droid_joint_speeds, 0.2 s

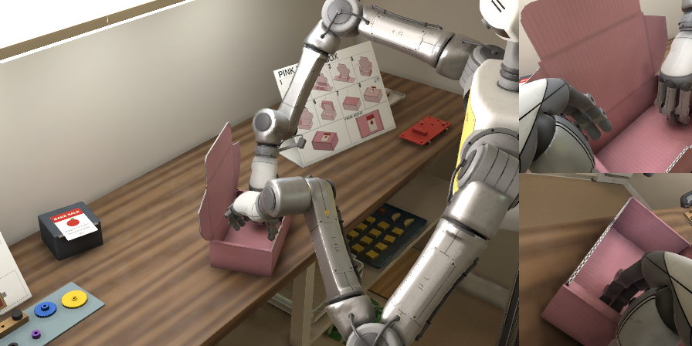R joints 99 38 -137 94 11 19 68, 584 -62 30, 0 -8 -100, -4 100 -8, 50, tips 13 18 134, 25 84 136, 7 85 135, -11 85 131. L joints 21 36 -19 133 45 -82 38, 553 151 136, -3 -35 -94, -93 36 -10, 63, tips 12 -11 134, 25 -90 135, 6 -90 135, -11 -91 131. Torso joints 771. Base. Camera 222 1409 1063, 22 -83 -52, -96 -26 2

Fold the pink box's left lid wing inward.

[-0.10, 0.05, 0.11, 0.02, -0.01, -0.03, -0.07, 0.50, 0.000, 0.000, 0.000, 0.000, 0.000, 0.000, 0.000, -0.005, -0.001, 0.000, 0.000, 0.000, 0.08, 0.43, 0.47, -0.59, 1.24, 0.10, -0.64, 0.39, 0.000, 0.000, 0.000, 0.000, 0.000, 0.000, 0.000, 0.000, 0.000, 0.000, 0.000, 0.000, 0.000, 0.000, 0.000, 0.00]
